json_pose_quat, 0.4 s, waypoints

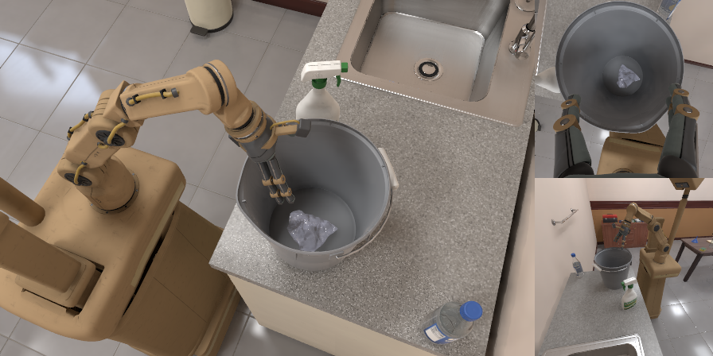R 144 -402 1258, 11 -40 -91, -96 -26 0, 106, tips 0 -64 122, 10 63 123, -10 63 123. Camera -181 -551 1961, 37 22 -90, 37 -93 -7
{"arm": {"position": [0.144, -0.402, 1.258], "rotation": [0.130, 0.777, -0.592, 0.168], "gripper": 0.106, "thumb": [0.000, -0.064, 0.122], "index": [0.010, 0.063, 0.123], "middle": [-0.010, 0.063, 0.123]}}

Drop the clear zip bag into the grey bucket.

{"done": true}
